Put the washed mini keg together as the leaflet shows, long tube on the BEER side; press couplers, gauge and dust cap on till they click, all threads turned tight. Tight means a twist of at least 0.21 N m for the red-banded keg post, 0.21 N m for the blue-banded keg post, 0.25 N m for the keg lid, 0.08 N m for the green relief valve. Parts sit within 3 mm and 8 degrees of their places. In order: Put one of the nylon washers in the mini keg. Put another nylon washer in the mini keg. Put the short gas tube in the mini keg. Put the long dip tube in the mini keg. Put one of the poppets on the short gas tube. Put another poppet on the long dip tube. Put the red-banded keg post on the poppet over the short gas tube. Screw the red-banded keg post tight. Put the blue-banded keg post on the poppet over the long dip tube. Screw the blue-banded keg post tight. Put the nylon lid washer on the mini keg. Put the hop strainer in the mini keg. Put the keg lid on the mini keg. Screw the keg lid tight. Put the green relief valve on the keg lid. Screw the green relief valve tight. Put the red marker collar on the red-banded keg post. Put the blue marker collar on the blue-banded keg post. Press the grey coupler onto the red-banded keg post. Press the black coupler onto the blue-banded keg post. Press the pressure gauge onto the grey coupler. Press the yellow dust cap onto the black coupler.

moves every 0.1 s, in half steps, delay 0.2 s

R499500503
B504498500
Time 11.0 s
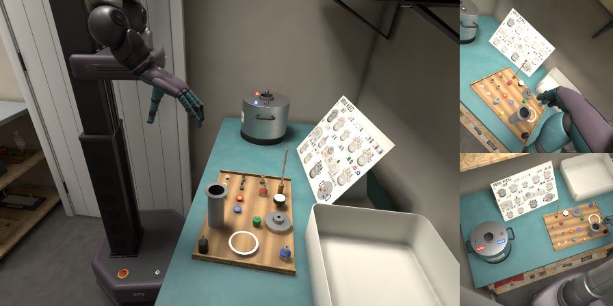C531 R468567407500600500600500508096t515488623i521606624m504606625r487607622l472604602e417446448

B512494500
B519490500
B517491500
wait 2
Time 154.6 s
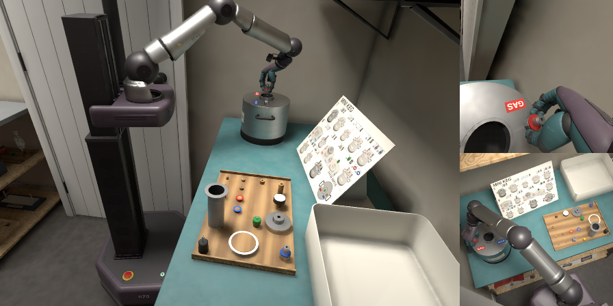C531 R547598575500600500442500582023t515526624i523565625m506564625r490541565l478539559e491512523

R496498497500506500500t501510498i499494499m500494498r500500497l501501497
R496498497500518500500t501507498i499496499m500495498
R496498497500544500500t501508498r499500497l500500498
R499498498500580500500l500500498
R499498498500612500500t501510498i500495499m500494498r500501497l500500498
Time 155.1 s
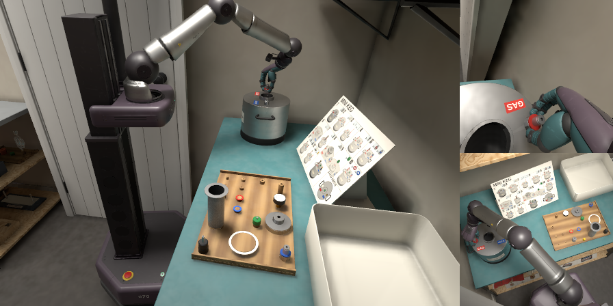C531 R547598575500600500446500584022t515527624i523564625m506564625r491540561l480540554e491512523

R496498497500632500500t501512497r500501497l500501498e422414496
R496498497500640500500t501513497i499494499m499493498
R496498497499642498500t502513497r500501498
R498498496499638498500l500501499
R497500495499628498500t503513497r500501499
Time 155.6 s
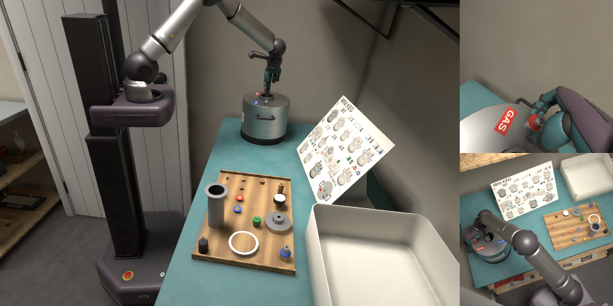C531 R547598575499600499521501598022t514527624i524563625m506563625r490541557l479541552e479498522

R497500495501616497500t503511498i499495499m500494498
R496498497501582497500t501504499i500498499m500497499
R496498497501538497500t499499500i500500499m500501500l500499501
R496500497499484498500t499496500i500502500m500502500r500499500e519496475
R496500497500440500500t500495500i500504500m500504500
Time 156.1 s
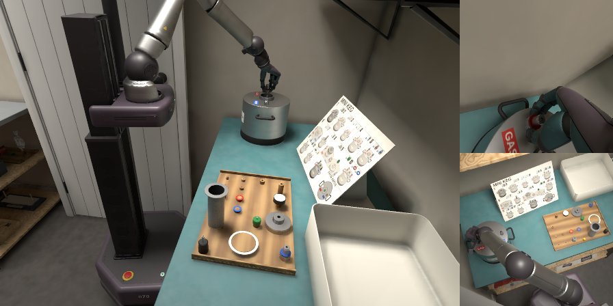C531 R547598575499600500584501555022t515527624i524565625m506564626r490542556l478542551e461492536

R499498498500408500500
R500494500502386499500t500499500
R498494501502372499500i500502500m500502500r500500501
R498494501502364499500r500499504l500500502e594556452
R499496498503362501500t501500500r500499503l501499503
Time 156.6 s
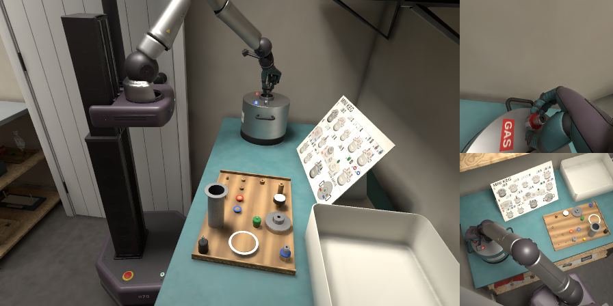C531 R547599575499600499551501586031t514523624i524569625m506569626r490541556l478541552e469492526

R500496496503362501500i500501500r500499506l501498504
R499498494503372501500t501505500i500495500m501494499r500500507l501499506
R499498494501398502500t500504500i500495500
R497498495501430502500t500504500i500495500m500495500
R497498495501462502500t500498500i500495500m500496500
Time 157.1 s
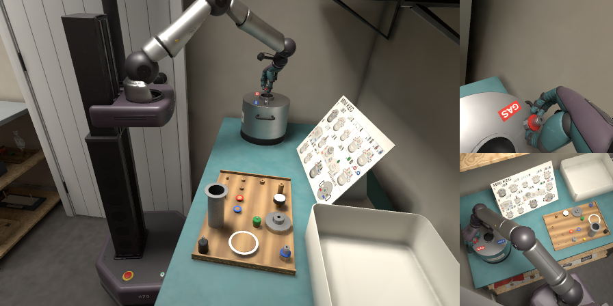C531 R547598576501600500463501593028t515525624i524568625m506567625r491540564l479539558e486505521

Rt500501500i500499500m500499500
R498500496500494500500t501507499i499497499m500498499r500500499l500500499
R498498496t501513497i499495498m500496498r500500497l500500497
Rt501510498i499496499
Rt500508498r500500497
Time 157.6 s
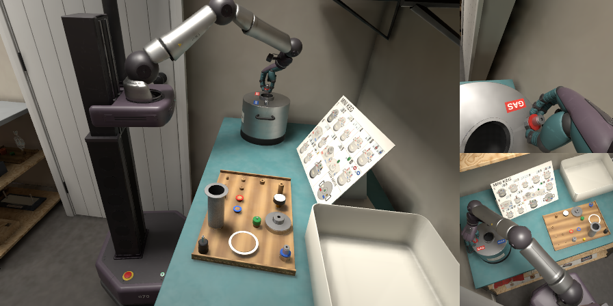C531 R547598575500600500442500582023t515527624i524565625m506565625r490540566l479539559e491513523

R497498499500510500500i499495499r500500497l501501498
R497498499500526500500l501501498
R497498499500560500500r499500497l501501498e472454483
R497498499500594500500t501509498r499500497l500500498
R497498499500622500500l500500498
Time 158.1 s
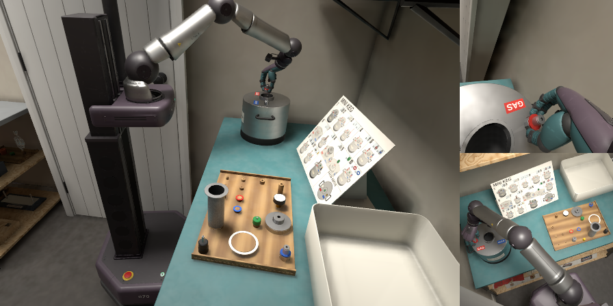C531 R547598575500600500448500586022t515527624i524564625m506564625r491540561l479540555e491512523

R498498496500636500500t502510497r500501497l500500498
R498498496499640498500t502511497m499495498l500501498
R498498496499640498500t502513497i499495498e407438537
R498498496499634498500r500501499
R496500495499624498500m500495498l500501499
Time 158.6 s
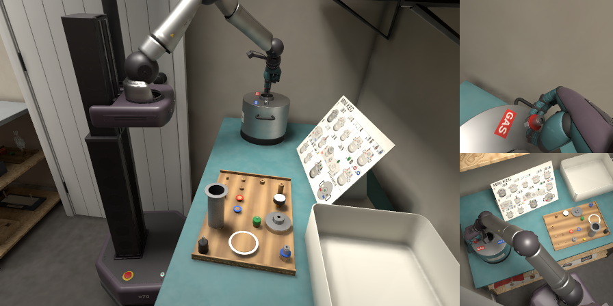C531 R547599575499600499529501596022t514527624i523564625m506564625r490541557l478541552e478497522

R498498496501604497500t501508498i500497499m500496499
Rt500501500i500498500m500499500l500500501
R497498499501516497500t500497500i500501500m500501500r500499500l500499501
R498498496499464498500t500495500i499503500m500503500
R498498496499426498500
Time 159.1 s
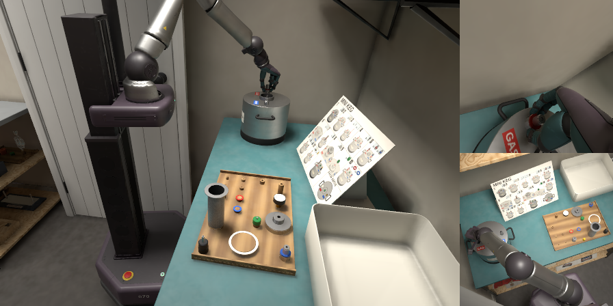C531 R547599575499600500585501553023t514527624i524565625m506565625r490542556l478542551e460492536

R499496498500396500500t500498500i500502500e589508405
R498494501502378499500
R498494501502368499500
R499496498502364499500i500502500m500502500r500500503l501499502
R498496496503362501500t501500500r500499503l501498503e592580479
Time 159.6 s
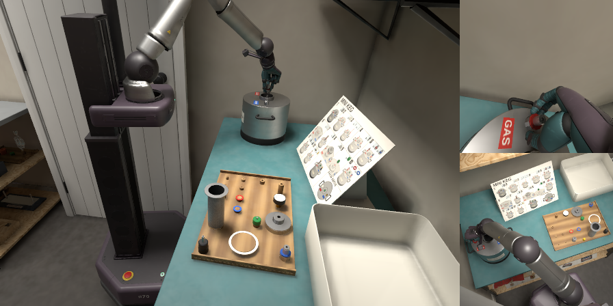C531 R547599575500600499544501590030t514523624i523568625m506568625r490541557l478541552e471493525

R500498496503362501500t501502500i500498500m501498500r500499509l501498508
R499498494501382502500t501504500i500496500m501495500r500500507
R499500494501410502500i500496500l500500504
R497500495501444502500t500499500i500496500m500495500
Ri500496500m500495500
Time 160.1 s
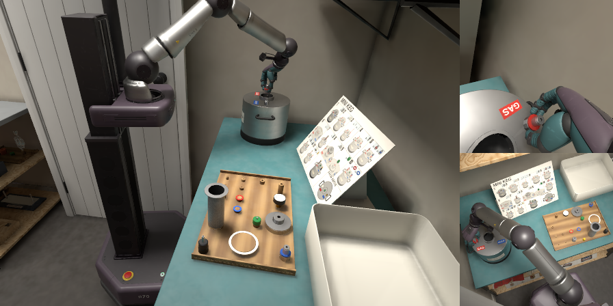C531 R548598576501600500458501591026t515525624i523567625m507566625r490540565l479539559e488506521

Rt500501500i500499500m500499500
R497498495t501507499i500498499m500498498r500500499l500500499
Rt501513497i499496498m500496497r500500497l501500497
Rt501514497i499494498m499494497
R496498497500504500500i499493498m499492497r500500497l501501497
